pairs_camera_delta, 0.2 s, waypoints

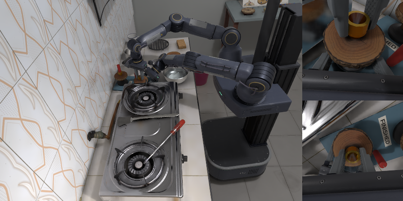R -73 -153 1381, 10 72 69, -85 -30 44, 29. L -58 -104 1435, -67 74 8, -52 -54 66, 73. Base. Camera 932, -11 -72 -69

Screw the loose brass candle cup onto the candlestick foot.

R: position x=+1 y=+0 z=+0 rotation rx=+2.6 ry=+18.5 rz=+17.1 grip=-29 | L: position x=-1 y=+1 z=+0 rotation rx=+0.1 ry=+0.4 rz=+0.2 grip=-10 | base forward=+1 left=+0 turn_left=+0.0
